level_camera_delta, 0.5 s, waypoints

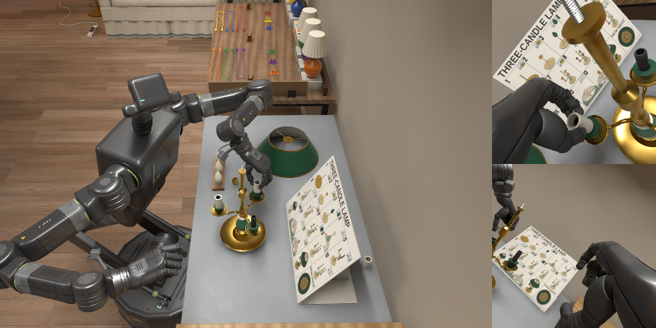R -182 900 571, 62 71 33, 63 -70 33, 37, tips 15 11 113, 15 83 114, 6 44 74, -10 40 66, -21 39 59. L 37 993 954, 0 100 -2, -92 1 39, 17, tips 16 -29 125, 25 -61 126, 6 -62 125, -10 -43 56, -22 -42 51. Base. Camera 1197, 0 69 73, 100 0 0

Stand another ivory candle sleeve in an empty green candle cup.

R500500500500500500499t500500500m500500500r500500500l501500500 L500509500500500500485t502486496i498507498m500506498r500501500l501500500 B501500500
